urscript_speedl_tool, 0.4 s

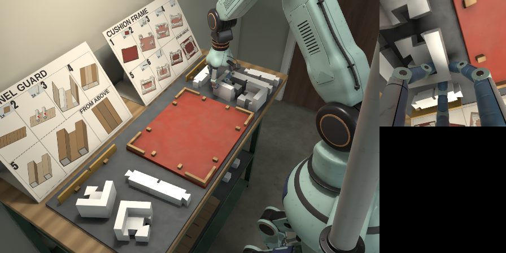R 96 717 970, 0 100 0, -100 0 -9, 24, tips 0 -20 147, 17 10 147, -17 10 148. Base. Camera 782, -1 70 71, 100 1 0

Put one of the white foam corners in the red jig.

speedl(in_tool([0.000, 0.002, -0.013, 0.00, 0.00, 0.03]), a=5)
rq_move(242)
set_thumb([0.000, 0.016, -0.005])
set_index([-0.016, -0.008, -0.008])
set_middle([0.014, -0.006, -0.008])
set_base([0.000, 0.000, 0.000])
